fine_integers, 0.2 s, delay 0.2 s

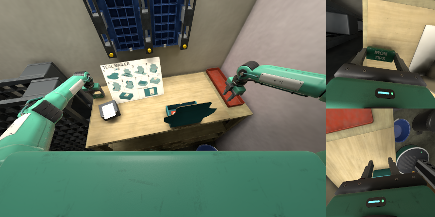R 577 -418 194, 1 0 -100, -98 -19 -1, 45. L 712 538 47, 7 2 -100, 16 -99 -1, 81. Base. Head 0 57. Camera 127 0 757, 54 0 -84, 0 -100 0
57722,-41830,19400,-24242,19954,-91,4458,71176,53771,4733,-31158,-2445,-1124,8061,0,0,0,-26,9995

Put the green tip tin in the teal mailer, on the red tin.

57668,-41837,19441,-24229,19947,-84,4458,67416,51562,12833,-31238,-1690,-1103,7676,2,5,2,-32,9992
